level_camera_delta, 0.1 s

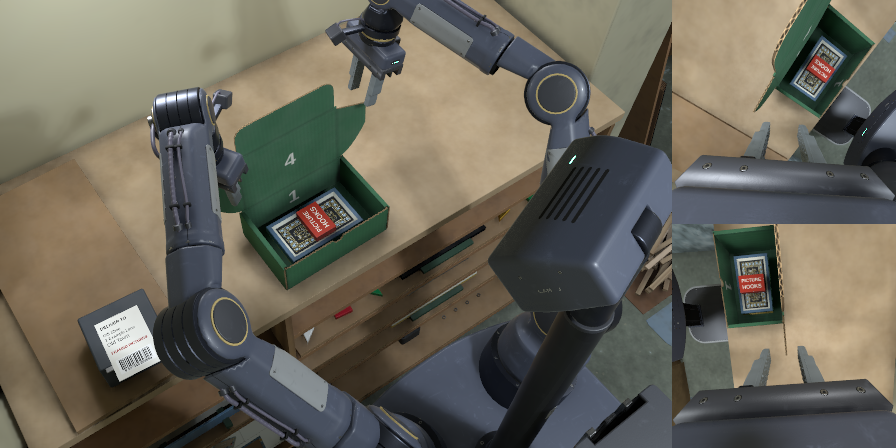R 42 1009 952, -18 98 -11, -58 -1 82, 38. L -192 1004 726, 9 99 13, 90 -3 -43, 39. Base. Camera 1239, -1 83 55, 100 1 0

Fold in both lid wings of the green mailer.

R500500500 L490501514503520500500 B500500500
